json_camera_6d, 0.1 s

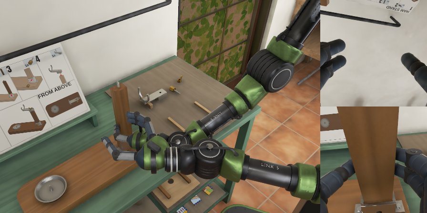R -127 62 981, -60 -38 70, 79 -42 45, 38, tips 0 -27 144, 12 29 146, -12 29 146. L -104 59 721, -77 -49 40, -63 61 -47, 72, tips 0 45 145, 12 -44 147, -12 -44 147. Base. Camera 859, -1 -74 -67
{"right": {"position": [-0.127, 0.062, 0.981], "rotation": [-0.126, -0.823, -0.554, 0.790, -0.421, 0.446], "gripper": 0.038, "thumb": [0.000, -0.027, 0.144], "index": [0.012, 0.029, 0.146], "middle": [-0.012, 0.029, 0.146]}, "left": {"position": [-0.104, 0.059, 0.721], "rotation": [0.016, 0.622, 0.783, -0.632, 0.613, -0.474], "gripper": 0.072, "thumb": [0.000, 0.045, 0.145], "index": [0.012, -0.044, 0.147], "middle": [-0.012, -0.044, 0.147]}, "base": [0.000, 0.000, 0.000]}

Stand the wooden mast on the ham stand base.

{"right": {"position": [-0.127, 0.071, 0.990], "rotation": [-0.128, -0.823, -0.553, 0.790, -0.422, 0.445], "gripper": 0.024, "thumb": [0.000, 0.002, 0.133], "index": [0.012, 0.001, 0.137], "middle": [-0.012, 0.001, 0.137]}, "left": {"position": [-0.104, 0.059, 0.721], "rotation": [0.015, 0.622, 0.783, -0.632, 0.612, -0.475], "gripper": 0.072, "thumb": [0.000, 0.045, 0.145], "index": [0.012, -0.044, 0.147], "middle": [-0.012, -0.044, 0.147]}, "base": [0.000, 0.000, -0.001]}
